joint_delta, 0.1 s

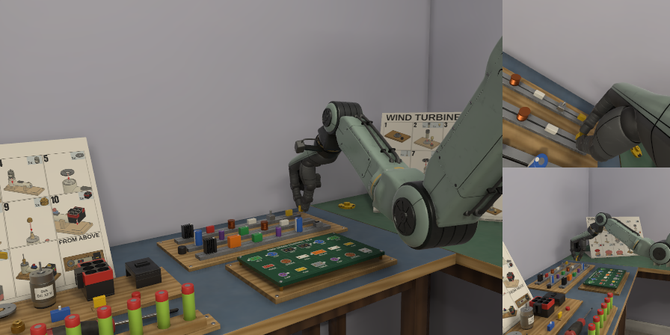R joints 43 35 83 7 -76 -8, 640 -454 815, 8 -4 -100, 83 -55 9, 0, tips 19 46 148, 22 69 150, 8 53 84, -13 48 74. Torso joints 505. Base. Camera 130 513 1104, 56 -81 -18, -83 -56 -4

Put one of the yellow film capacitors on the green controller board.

R484462604487433522500t501512496i502489496m500500496r500501497 B500500500
